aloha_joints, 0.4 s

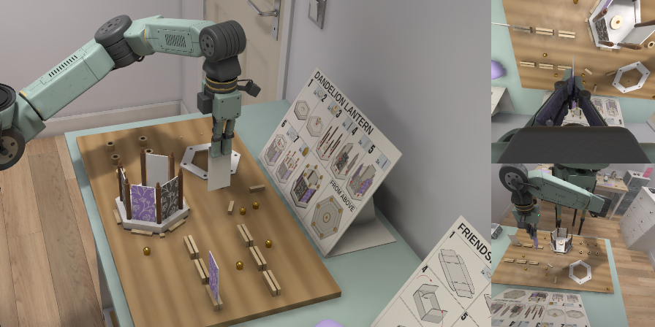R joints -4 114 72 85 66 108 -78, 587 -353 265, 1 -1 -100, 20 98 -1, 1. Torso joints 608. Base. Camera -122 -1272 1054, 53 62 -58, 78 -62 5
[-0.062, 1.996, 1.258, 1.487, 1.156, 1.881, -1.360, 0.01, 0.608, 0.000, 0.000, 0.000]

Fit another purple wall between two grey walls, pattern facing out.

[-0.191, 1.956, 1.132, 1.610, 1.136, 1.954, -0.747, 0.00, 0.607, 0.000, 0.000, 0.000]
